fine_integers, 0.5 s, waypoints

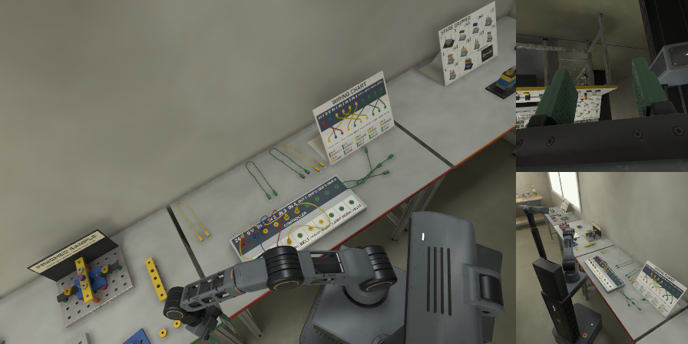R 425 356 198, -54 -2 -84, 1 -100 1, 60. Base. Camera 103 384 1287, 37 -46 -81, -87 -47 -13
42471,35591,19774,29986,106,-8858,5965,0,0,0

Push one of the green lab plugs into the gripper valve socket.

42376,35663,19821,29958,145,-8926,5965,9675,-1,-2
